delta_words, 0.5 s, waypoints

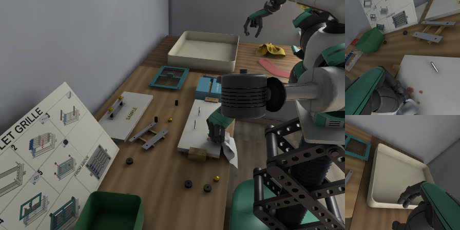R 423 414 1339, 0 100 1, -73 -1 68, 34, tips 15 22 124, 24 72 125, 7 71 125, -10 40 66, -22 39 60. L 157 594 712, -1 100 0, 81 1 58, 0, tips 12 -52 121, 21 -45 124, 3 -52 127, -12 -47 122, -27 -49 109. Camera 638, 0 57 82, 100 0 0

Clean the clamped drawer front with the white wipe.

R left 1 down 1 away 2 tipaway 0t500500500i500500500m500500500r500500500l500500500 L left 5 down 5 away 2 tipaway 0t508473483i497517491m503517492l500500500
